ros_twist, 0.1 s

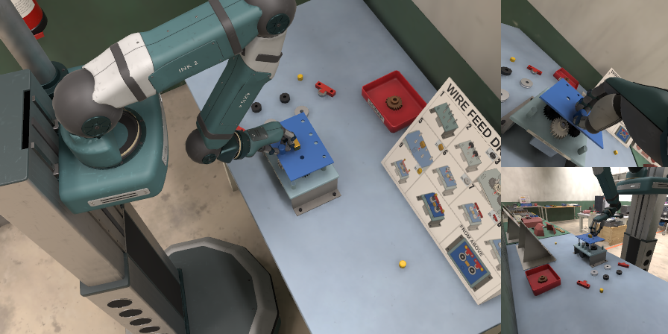R 381 88 1006, 32 7 -95, 92 21 33, 9, tips 16 34 124, 24 57 125, 6 59 126. Base. Camera 315 -617 2138, -1 51 -86, 98 -18 -12

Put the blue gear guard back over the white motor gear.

twist: {linear: {x: 0.000, y: 0.000, z: 0.000}, angular: {x: 0.00, y: 0.00, z: 0.00}}
gripper: {position: 0.000}
thumb: {thumb_x: 0.000, thumb_y: 0.000, thumb_z: 0.000}
index: {index_x: 0.000, index_y: 0.000, index_z: 0.000}
middle: {middle_x: 0.000, middle_y: 0.000, middle_z: 0.000}
cmd_vel: {linear: {x: 0.000, y: 0.000}, angular: {z: 0.00}}
